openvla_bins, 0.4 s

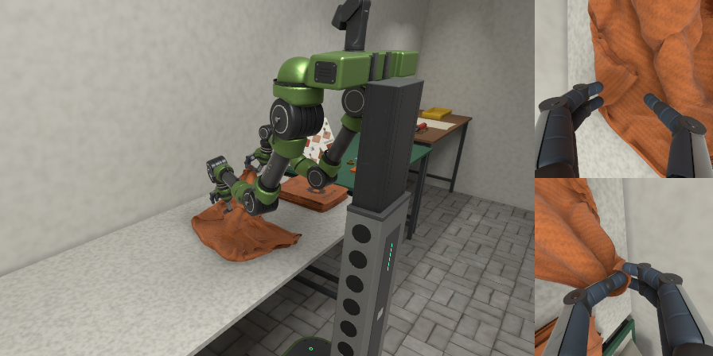R -91 -56 1960, -60 44 66, -50 -86 11, 0, tips 0 -5 140, 12 6 144, -12 8 144. L -217 128 1784, -24 58 78, 66 68 -31, 56, tips 0 37 146, 12 -36 146, -12 -36 147. Base. Camera 1670, 3 -93 -36

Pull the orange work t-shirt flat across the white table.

129 128 127 128 128 128 0 128 128 128 128 128 128 128 128 128 129 128 127 128 128 128 113 128 128 128 128 128 128 128 128 128 136 128 128
